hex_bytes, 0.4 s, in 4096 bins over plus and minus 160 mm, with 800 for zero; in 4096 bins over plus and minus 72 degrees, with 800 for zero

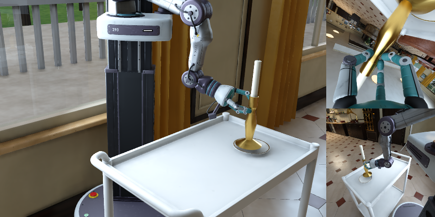R 303 434 1152, 83 32 -46, 47 6 88, 16, tips 0 -23 124, 8 5 118, -10 6 119. Camera 1302, 1 36 93, 100 -2 0

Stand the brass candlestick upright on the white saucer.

83799985F7AA8117DBFC5800800800800800800800800800
